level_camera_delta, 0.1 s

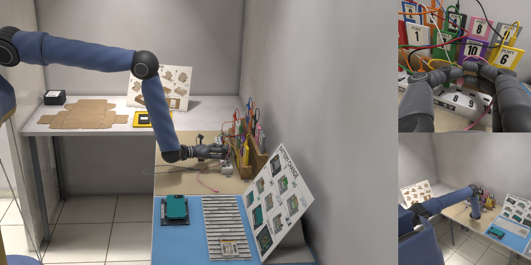R 166 920 1822, 96 4 27, 28 -15 -95, 0, tips 0 -13 159, 15 5 160, -15 10 159. Base. Camera 1012, 1 42 91, 100 -3 0

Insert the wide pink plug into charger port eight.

R500500500500496499500t500503498i500498499m500498499 B500500500
